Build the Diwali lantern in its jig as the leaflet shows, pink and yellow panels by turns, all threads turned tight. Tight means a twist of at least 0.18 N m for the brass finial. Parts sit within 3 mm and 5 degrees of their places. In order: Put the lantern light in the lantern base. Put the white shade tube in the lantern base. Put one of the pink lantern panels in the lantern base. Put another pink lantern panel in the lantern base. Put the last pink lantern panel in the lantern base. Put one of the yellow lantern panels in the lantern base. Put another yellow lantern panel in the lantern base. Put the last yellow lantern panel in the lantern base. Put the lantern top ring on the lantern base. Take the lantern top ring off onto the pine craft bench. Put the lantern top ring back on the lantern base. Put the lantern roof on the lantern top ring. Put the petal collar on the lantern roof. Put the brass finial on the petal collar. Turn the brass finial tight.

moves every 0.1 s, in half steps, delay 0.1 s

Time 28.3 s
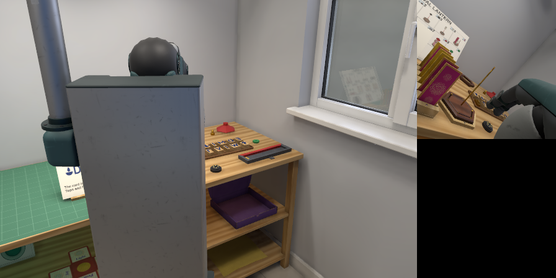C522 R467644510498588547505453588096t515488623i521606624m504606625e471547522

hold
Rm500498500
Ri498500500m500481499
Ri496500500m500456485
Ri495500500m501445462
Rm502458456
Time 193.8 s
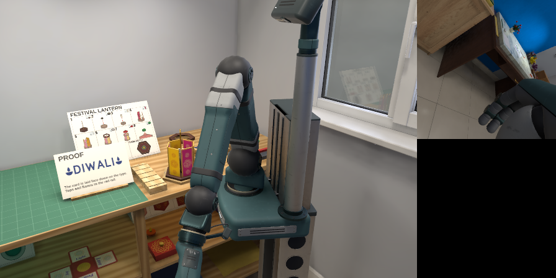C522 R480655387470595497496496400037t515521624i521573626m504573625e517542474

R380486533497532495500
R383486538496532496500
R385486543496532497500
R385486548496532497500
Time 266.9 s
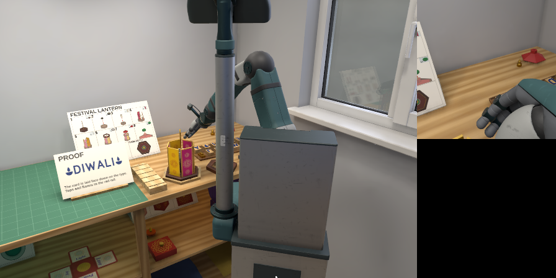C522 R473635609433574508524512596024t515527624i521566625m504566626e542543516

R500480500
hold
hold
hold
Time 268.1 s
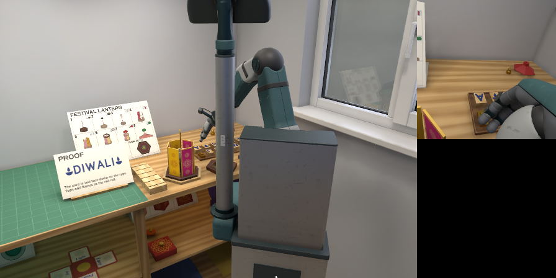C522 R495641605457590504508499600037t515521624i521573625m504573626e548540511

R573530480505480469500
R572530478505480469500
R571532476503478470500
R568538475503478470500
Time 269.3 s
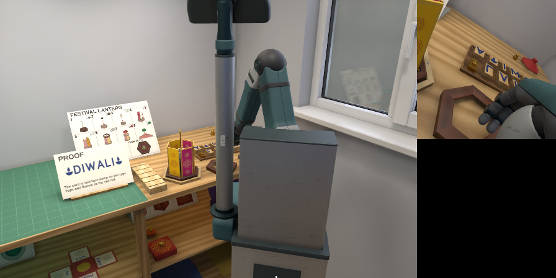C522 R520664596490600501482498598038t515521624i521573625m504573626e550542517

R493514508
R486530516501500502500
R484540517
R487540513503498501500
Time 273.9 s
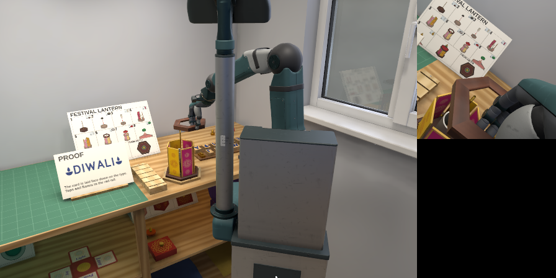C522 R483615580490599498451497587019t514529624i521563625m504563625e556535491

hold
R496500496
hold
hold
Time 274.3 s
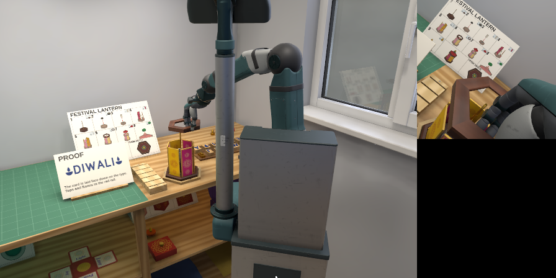C522 R479615577489599498448496585019t514529624i521563625m504563625e556535491

hold
R486504516
R473514531499502503500
R469536540
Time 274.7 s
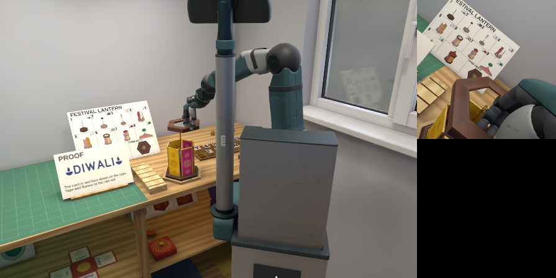C522 R477616579489599497448496585019t514529624i521563625m504563625e555536492

R473556536501502502500
R484574521
R493582508
R500572500
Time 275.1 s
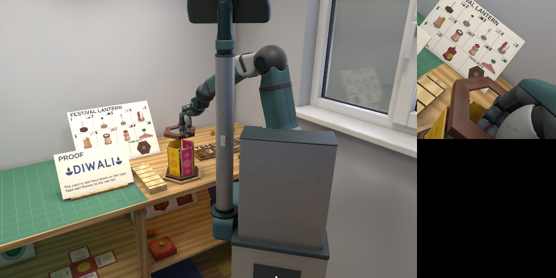C522 R472630585488599497449496586019t514529624i521563625m504563625e546538503

R502552499t501511497m500496499
R502528499
hold
hold
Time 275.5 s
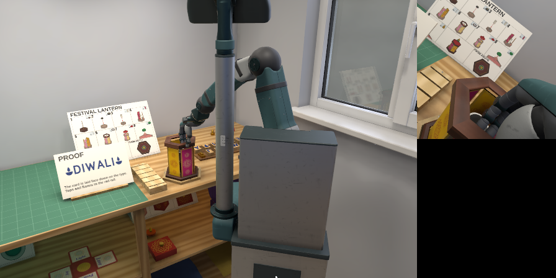C522 R473637585488599498449496586019t515529624i521564625m504564626e544539505

hold
R502500499
R503502501503498501500
R504504500505498502500
R503504501
R500504500
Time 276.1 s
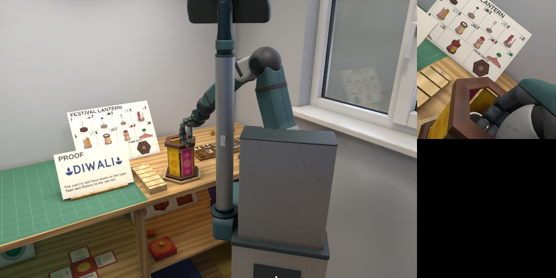C522 R473638585488599499448494585019t515529624i521564625m504564626e544539505

R500506500
R500506500
R502506499
R500506500
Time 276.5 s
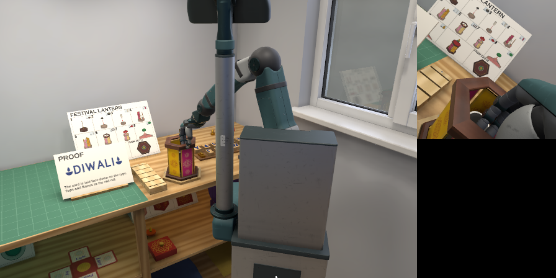C522 R473639585487599500448494585019t515529624i521564625m504564626e544539506

R500506500
R500506500
R502506499
R502504499
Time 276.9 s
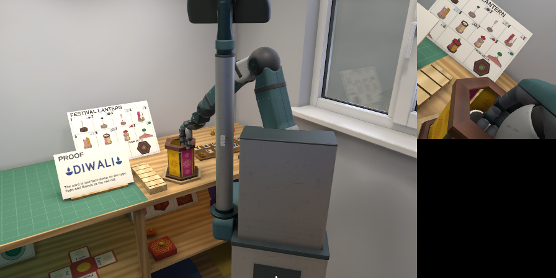C522 R473641585487599500448494585019t515529624i521564625m504564626e543540506

R500504500
R500506500
R500506500
R500504500
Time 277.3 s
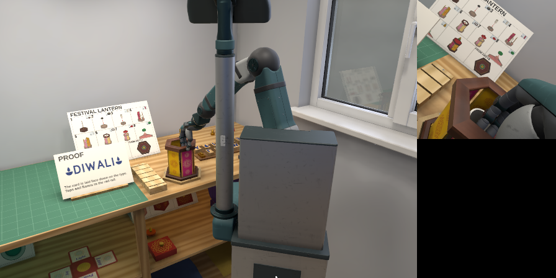C522 R473642585487599500448494585019t515529624i521564625m504564626e543540507

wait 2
Rt500505499i500497499m500498499
Rt500499500i500499500m500499500
Rt500498500i500502500m500502500
Rt500496500i500504500m500504500
Rt500494500i500508500m500509500
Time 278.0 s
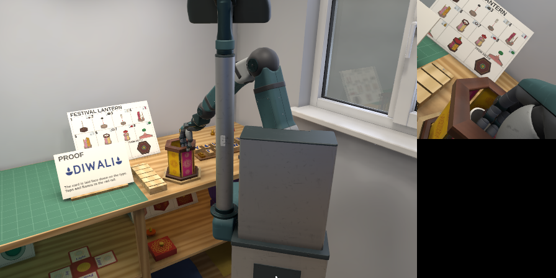C522 R473642585487599500448494585024t514527624i521566625m504565626e543540507

Ri500506500m500507500
Rt501497500i500503500m500504499
hold
hold
hold
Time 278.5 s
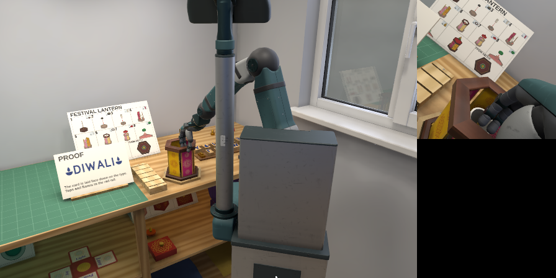C522 R473642585487599500448493585034t515522624i521571625m504572625e543540507

Rm501499500
hold
R500490500
R500472500
R504456496
R512450488
R524460472
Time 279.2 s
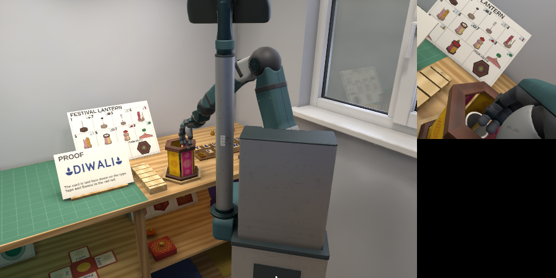C522 R473636584487599500448493585034t515522624i521571625m504571625e546538503

R538480455
R542494450
R537500457
R524502472
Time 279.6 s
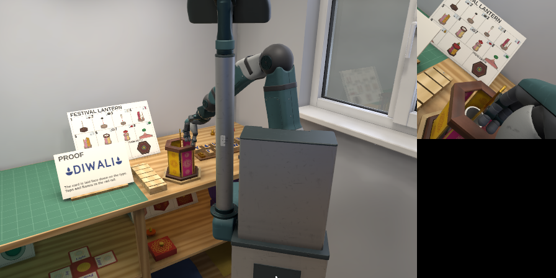C522 R479632577487599500448493585034t515522624i521571625m504571625e552536495

hold
hold
hold
hold
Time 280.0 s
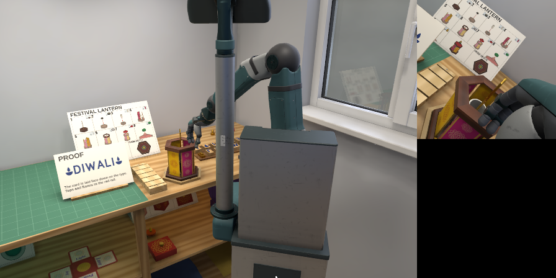C522 R483632573487599500448493585034t515522624i521571625m504571625e554536492

B501500497
B506500487
B512500472
R504500504 B519499459
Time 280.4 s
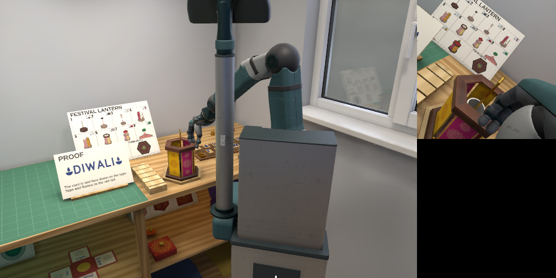C522 R486632577487599501451493587034t515522624i521571625m505571625e556536495

B524499449
B528499442
B530499437
B531499434
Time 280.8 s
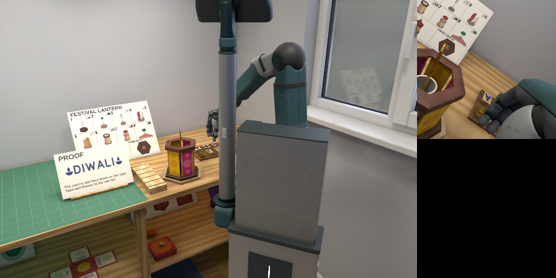C522 R506632595488599502465493593034t515522624i521571625m505571625e562536502

B530499433
R502500499 B529499436
B525500444
B520500455
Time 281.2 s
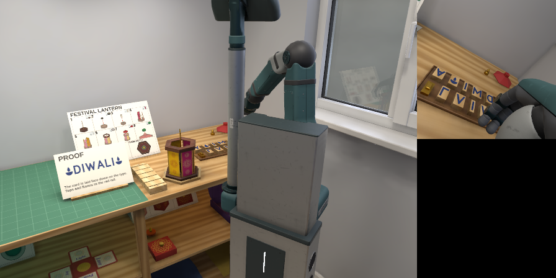C522 R541632616488599505487493599034t515522624i521571625m505571625e575536514

B514500466
R499498498 B508501479
B504501494
R497498499 B504501507
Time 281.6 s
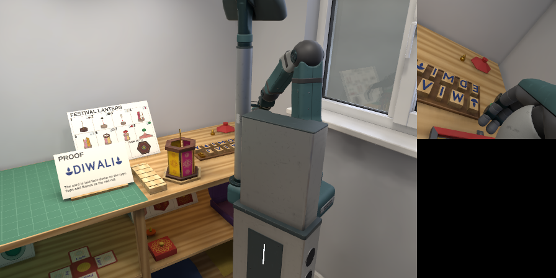C522 R554632622489599506495494600034t515522624i521571625m505571625e579536517

B508501520
B514501533
R500502500 B519501546
B524502558
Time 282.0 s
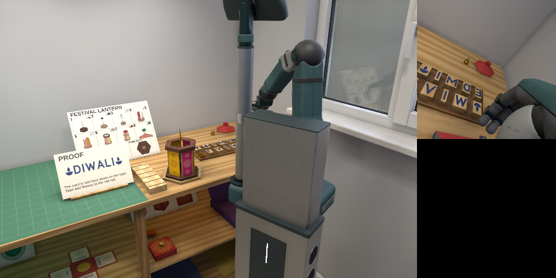C522 R550632623488599505490493599034t515522624i521571625m505571625e580536519

B527502568
R498500501 B530503575
B533503580
B535504584
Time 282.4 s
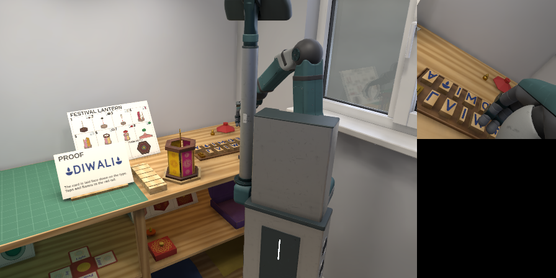C522 R531632626487599503470493595034t515522624i521571625m505571625e583536532

R500500500 B535504584
B534504582
B533503577
B531503572
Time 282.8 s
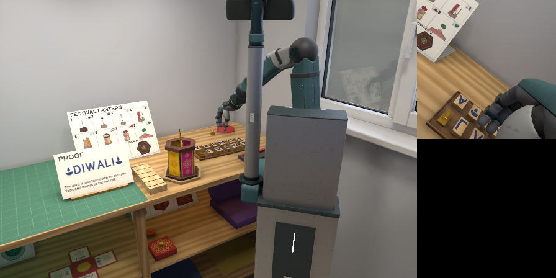C522 R510632624487599500448493585034t515522624i521571625m505571625e582536545

B528503566
B524502558
R500500500 B520502545
B516502535
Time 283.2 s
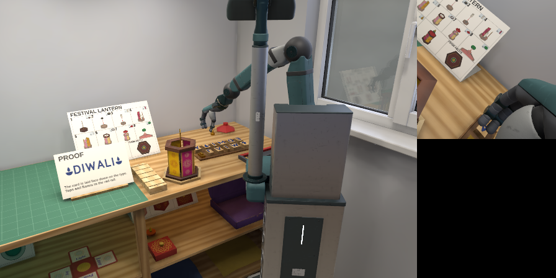C522 R496632620487599498435494575034t515522624i521571625m505571625e580536553

B510501524
B505501511
R502498499
hold
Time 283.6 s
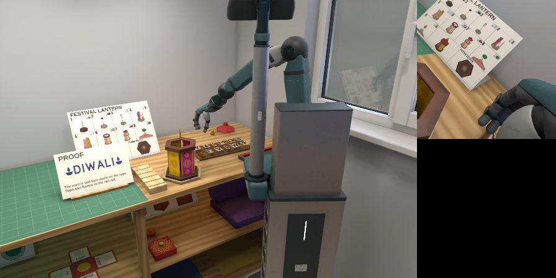C522 R490632618488599497429494570034t515522624i521571625m505571625e579536557

hold
hold
R495504522502502499500 B500500500
R489510550504504498500
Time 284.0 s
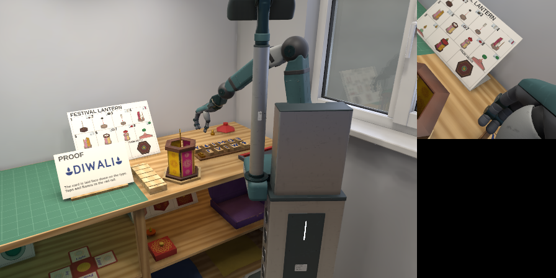C522 R490632618488599497429493570034t515522624i521571625m505571625e579536557

R485516579505504497500
R485520597507506496500
R491520607507506496500
R494522614507508496500
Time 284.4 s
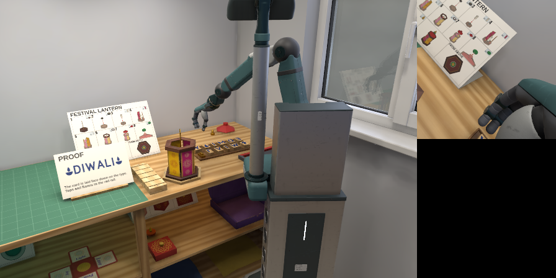C522 R487635632490599500431493572034t515522624i521571625m505571625e571537565

R500520616510508497500
R505520618510508497500
R511520617509508496500
R517520615509506496500
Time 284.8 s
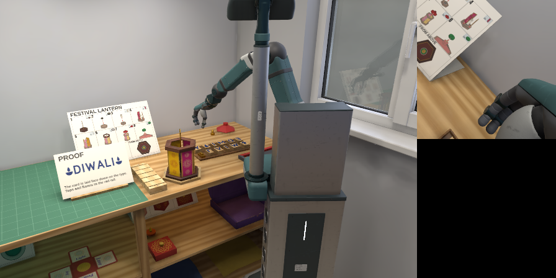C522 R487639655492600505435491576034t515522624i521571625m505571625e563543578

R521518615509506496500
R526518615507508496500
R530520615506508495500
R534520613506508495500
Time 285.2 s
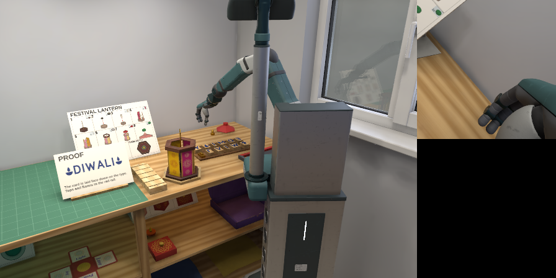C522 R491643678497599510438490578034t515522624i521571625m505571625e558550591

R539518610507506496500
R543516608509506496500
R547518608507506496500
R549518607506508495500
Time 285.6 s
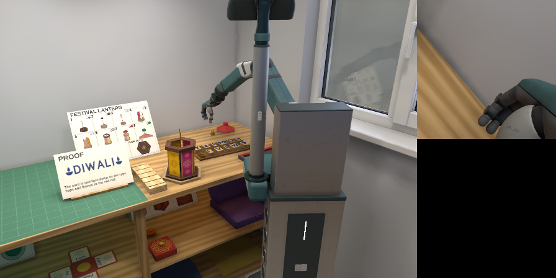C522 R498647700501599514442489581034t515522624i521571625m505571625e557559603

R553518603506508495500
R557516601506506495500
R561516599506506495500
R562516599506506495500
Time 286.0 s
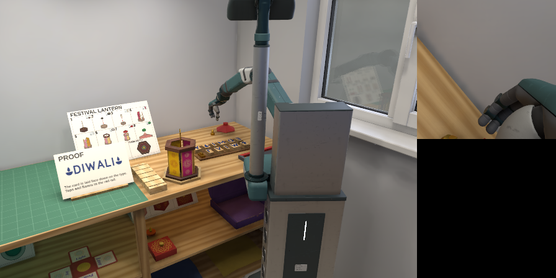C522 R509651721506598517445489583034t515522624i521571625m505571625e558571615

R564516593506506495500
R562514585504506496500
R552512568504506496500
R540510549
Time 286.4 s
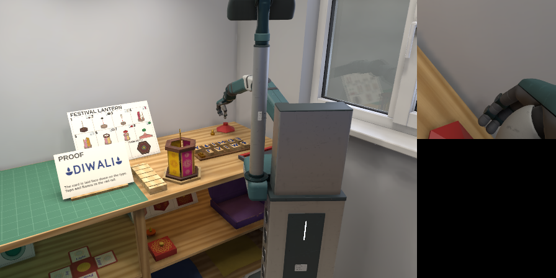C522 R521654740510598519449489585034t515522624i521571625m505571625e561586625

R522504527
hold
R503498501
hold
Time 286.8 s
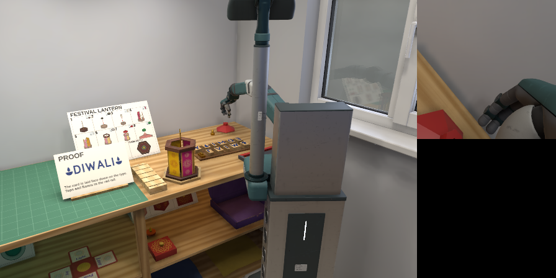C522 R527655747512597520450488586034t515522624i521571625m505571625e563594629

hold
R496516504t500494500i500506500m500506500
R491532509
R489544510
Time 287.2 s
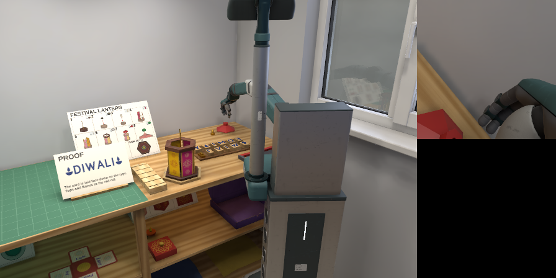C522 R527656747512597521450488586036t515521624i521572625m504572625e563594629

R490542507t500498500
R493538504
R496534502
R498532501
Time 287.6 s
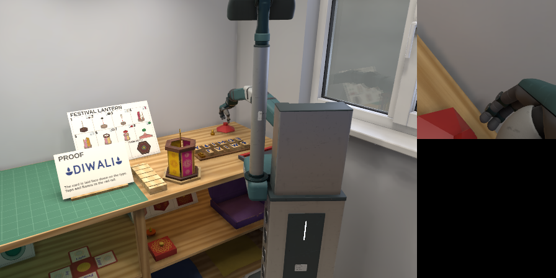C522 R525666748512597520450488586046t515516624i521577625m504577625e562603631

R500528500
R500518500
hold
hold
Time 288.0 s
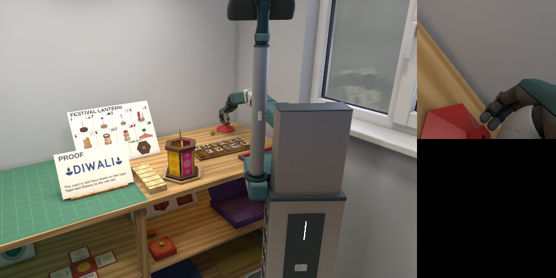C522 R525670748512597520450488586046t515516624i521577625m504577625e562605632

hold
Rt500506500i500495500m500495500
hold
Ri500495500m500495500
Rt500505500i500495500m500495500
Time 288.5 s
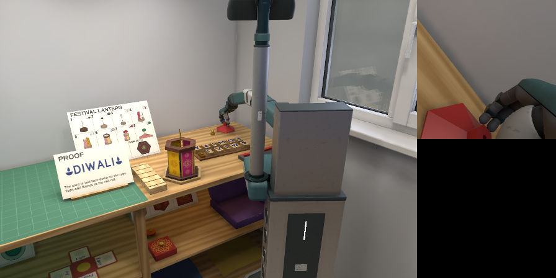C522 R525670748512597520450488586037t515521624i521573625m504573625e562605632

Rt500504500i500495500m500495500
Rt500504500i500495500m500495500
Rt500504500i500495500m500495500
Rt500500499i500495500m500501500
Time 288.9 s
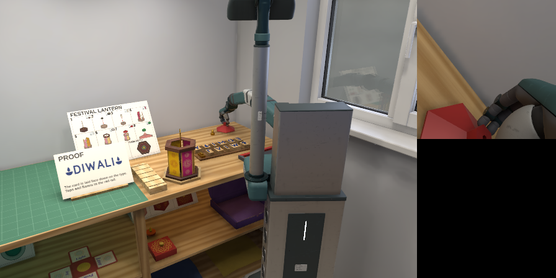C522 R525670748512597520450488586029t515524625i521568625m505568625e562605632

Rt500504499i500498499m500499499
Rt501510498i500496499m500498499
Rt501516497i500493498m500495499
Ri500492498
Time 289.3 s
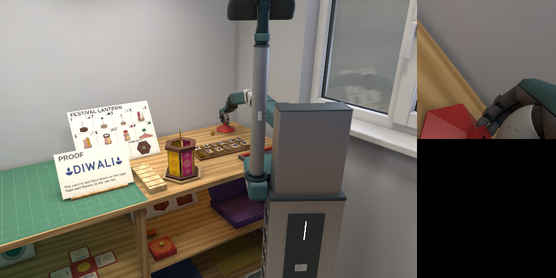C522 R525670748512597520450488586026t515525624i521567625m504567625e562605632

Rt501514496i500490497m500494498
hold
hold
R499478498
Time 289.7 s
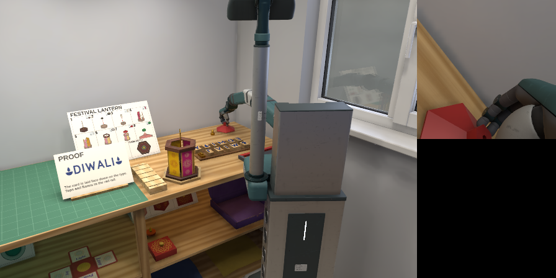C522 R525670748512597520450488586025t515526624i521566625m504567625e562605632

R496454497
R488436488502498499500
R477434476502496499500
R459438458500492500500
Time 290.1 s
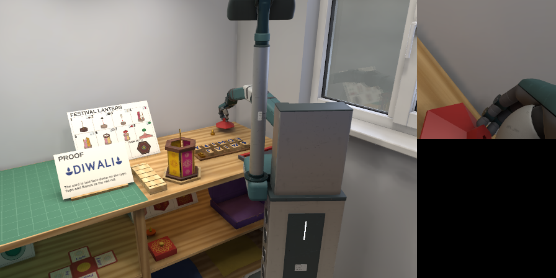C522 R523661747512597521449488585025t515526624i521566625m504567625e562600631

R444442441500490500500
R438446428500488500500
R436448425500488500500
R439450423497488499500
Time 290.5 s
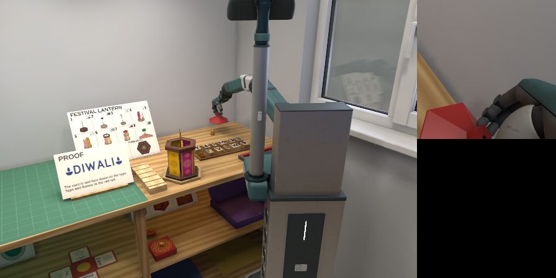C522 R512650735510597523443487581025t515526624i521566625m504567625e559583623

R439452423497488499500
R440450420500488500500
R444450418500486500500
R446448418499486498500
